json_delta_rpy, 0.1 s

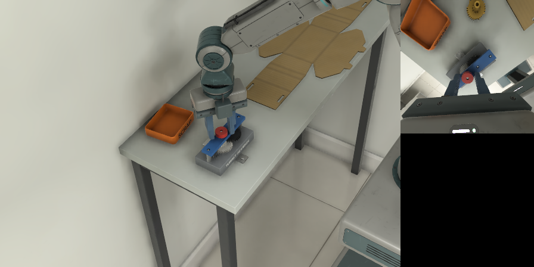R 465 234 78, 0 0 -100, -59 -81 0, 36. Camera -96 917 961, 48 -52 -71, -79 -61 -8

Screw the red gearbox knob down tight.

{"arm": {"position": {"x": -0.7, "y": -0.5, "z": 0.1}, "rotation": {"roll": 0.0, "pitch": -0.1, "yaw": 12.8}}}
